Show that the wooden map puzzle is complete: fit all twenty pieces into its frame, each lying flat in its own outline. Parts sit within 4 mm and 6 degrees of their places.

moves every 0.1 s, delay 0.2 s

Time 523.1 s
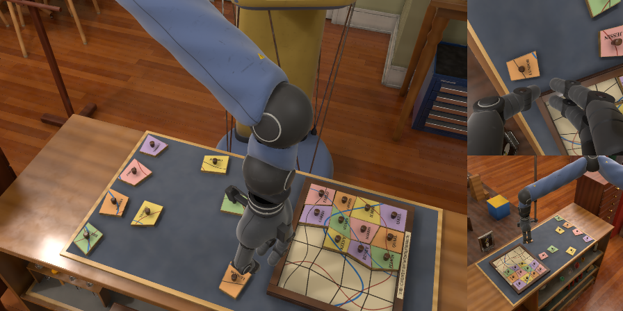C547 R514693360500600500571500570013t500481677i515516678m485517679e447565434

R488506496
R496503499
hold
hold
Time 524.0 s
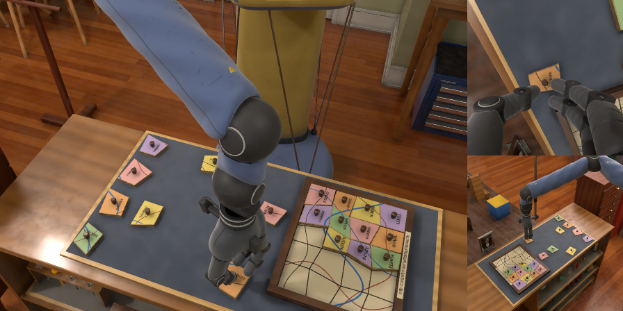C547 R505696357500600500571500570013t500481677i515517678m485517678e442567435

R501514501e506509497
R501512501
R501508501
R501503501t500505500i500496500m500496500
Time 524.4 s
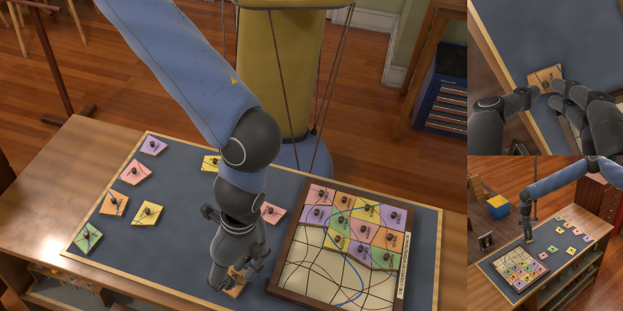C547 R505700356500600500571500570013t500481677i515517678m485517678e444569435

hold
Ri500496500
Rt500503499
Rt500506497i500496498m500497498
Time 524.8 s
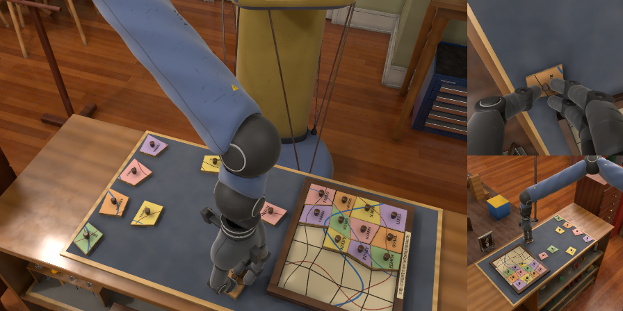C547 R506703356500600500571501570008t500484677i515515678m485514678e444570434

Rt500508496i500494497m500495498
Rt500507497
Rt500507498i500494498
Rt500507498i500493498m500498500
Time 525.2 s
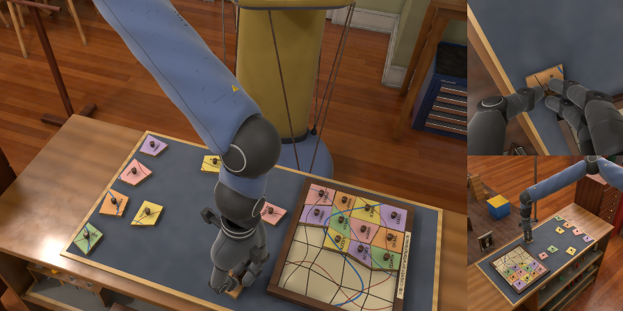C547 R506703356500600500571501570002t500487675i515514677m485510676e444571434

Rt500505498i500494498
Ri500493498
Rt500503499i500495499m500501501
Rt500501500i500497499m500504501
R500498501t500499500
R500495501t500501500
R501490501t500501500
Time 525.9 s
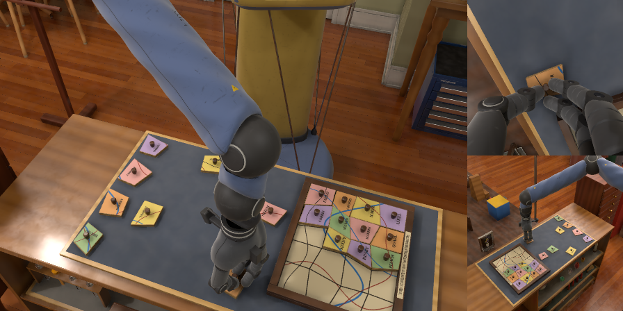C547 R506703356500600500571500570001t500487676i515514678m485509677e444571434

R503482502500503500500
R506473504500510500500
R517472512500521500500
R534480523500532500500
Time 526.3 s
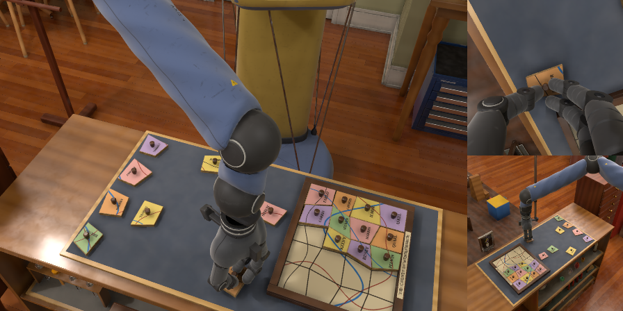C547 R506699356500600500572500569004t500486677i515514678m485511677e443569435

R545490531501538500500t500503499i500496499e512508495
R550496533501540500500m500499500
R551498533500540500500
R550500533500541500500t500504499i500495499m500498500
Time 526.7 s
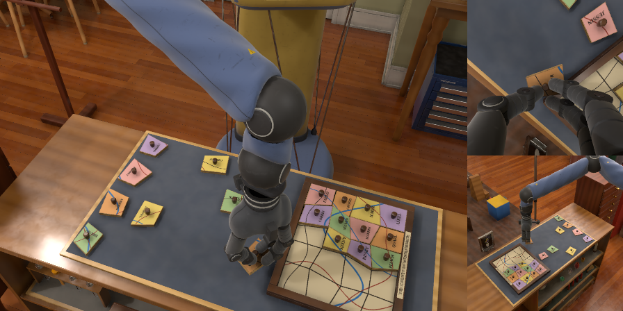C547 R517691364500600500594500534004t500486677i515514678m485512677e444568435

R545502530501541500500t500504498
R537506525501540500500e520520493
R525510517501535500500t500502499e514513496
R512511509500527500500t500501500i500496499m500501501e509502498
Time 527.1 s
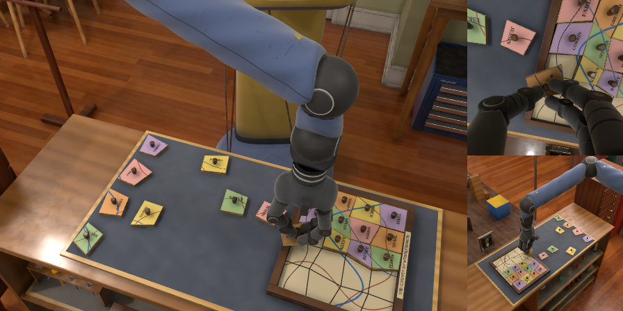C547 R538691377500600499597500476002t500487676i515514678m485510677e451575432

R503510504500517500500e504501499
Ri500497499e502498499
Rm500501500
Rt500501500
